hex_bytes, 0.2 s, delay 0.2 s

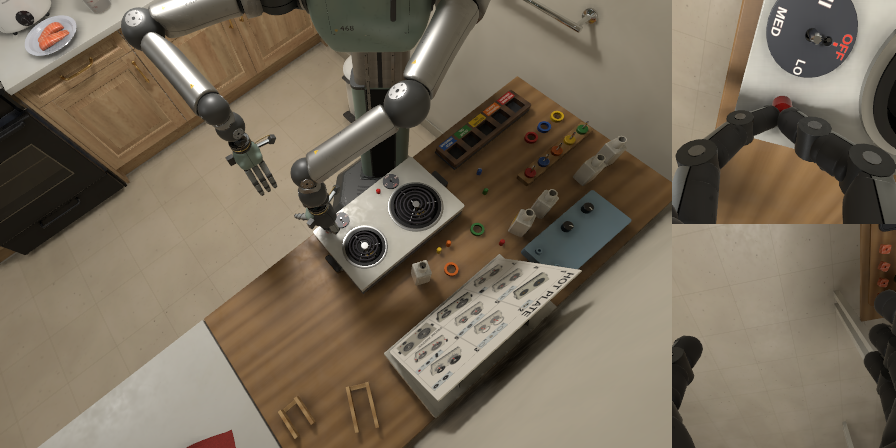R -384 1021 634, 0 100 0, 52 0 -86, 115, tips 0 -67 145, 23 66 147, 0 66 147, -23 66 147. L -177 1112 471, 1 100 -2, 80 -2 -60, 0, tips 0 5 142, 23 -103 128, 0 -10 146, -23 -103 129. Base. Camera 1204, -12 91 40, 99 13 0

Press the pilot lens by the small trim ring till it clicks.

7F980480480080080016B8008008008008008008008008008008008007FD7FE75780C7E97FAFFF800800800800800800800800800800800800800800800
